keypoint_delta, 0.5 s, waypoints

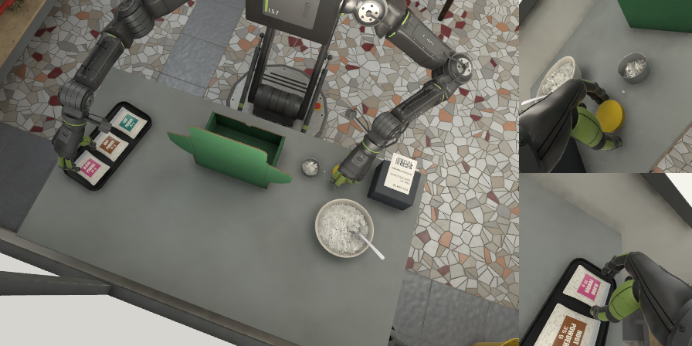R -480 1066 388, 0 100 0, -58 0 -82, 61, tips 15 9 124, 24 85 126, 6 85 125, -9 40 66, -21 39 60. L 309 1120 366, 0 100 -1, 64 1 77, 70, tips 15 -3 125, 24 -87 125, 6 -88 125, -10 -40 66, -21 -39 59. Base. Camera 1134, 4 95 31, 100 -4 0

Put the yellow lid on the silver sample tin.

R500500500503500503497500496t500500500i500500500m500500500r500500500l500500500 L500501500483499479517499520t500493500i500510500m500510500r500500500l499499500 B500500500
